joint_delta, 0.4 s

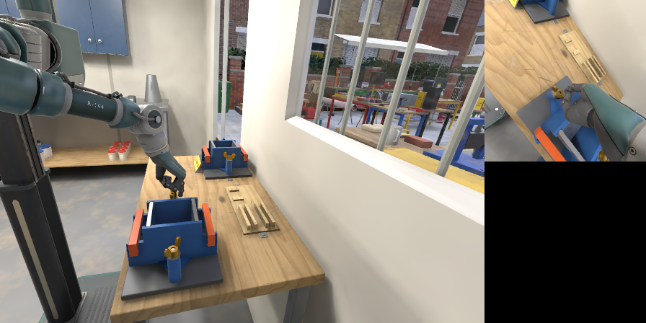R joints 78 81 -104 124 63 -55 31, 375 -276 129, -32 -12 -94, 88 32 -34, 0, tips 32 78 94, 29 110 122, 5 40 64, -10 38 59, -22 37 54. Torso joints 827. Base. Camera 437 -885 478, 24 89 -38, 97 -24 6

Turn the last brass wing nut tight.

R483549495533481515491500t500500500i501499500m500500500r500500501l500500500 B500500500
